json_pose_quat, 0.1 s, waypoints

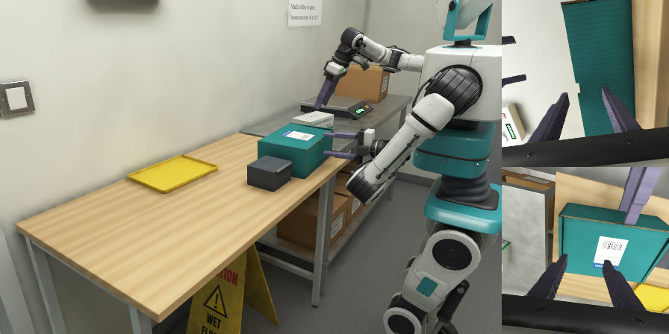R 513 -75 230, 37 2 -93, -6 100 0, 64. L 445 2 101, 100 7 -7, -7 0 -100, 60. Base. Camera -45 1203 536, 53 -76 -38, -82 -57 -1
{"right": {"position": [0.513, -0.075, 0.230], "rotation": [0.190, -0.032, 0.981, 0.004], "gripper": 0.064}, "left": {"position": [0.445, 0.002, 0.101], "rotation": [0.500, -0.534, 0.499, -0.465], "gripper": 0.060}, "base": [0.000, 0.000, 0.000]}

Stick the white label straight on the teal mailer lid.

{"right": {"position": [0.514, -0.075, 0.230], "rotation": [0.193, -0.031, 0.981, 0.005]}, "left": {"rotation": [0.498, -0.531, 0.501, -0.468]}, "base": [-0.005, 0.000, 0.000]}
